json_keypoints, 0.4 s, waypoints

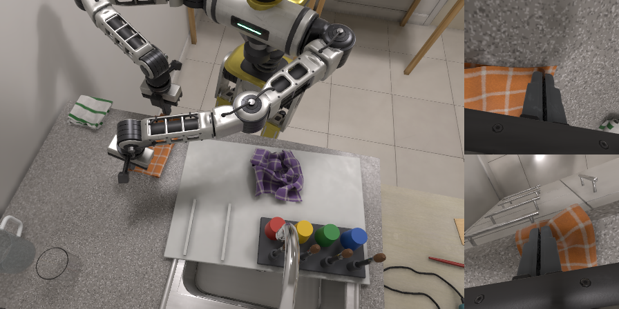R 332 -163 199, 0 0 -100, -24 97 0, 1. L 544 -134 196, 7 -26 -96, 23 -93 27, 2. Base. Camera 730 299 1011, -41 -22 -89, -52 85 3
{"right": {"points": [332.1, -162.6, 318.6, 334.4, -173.5, 198.6, 329.4, -152.6, 198.6]}, "left": {"points": [536.2, -102.1, 311.6, 546.8, -143.9, 199.1, 541.9, -123.7, 193.2]}, "base": [0.0, 0.0, 0.000]}

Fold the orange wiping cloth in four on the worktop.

{"right": {"points": [335.9, -170.0, 342.4, 338.4, -180.5, 222.4, 332.8, -160.1, 222.4]}, "left": {"points": [535.0, -96.8, 336.0, 547.2, -140.5, 224.4, 542.0, -121.6, 218.3]}}
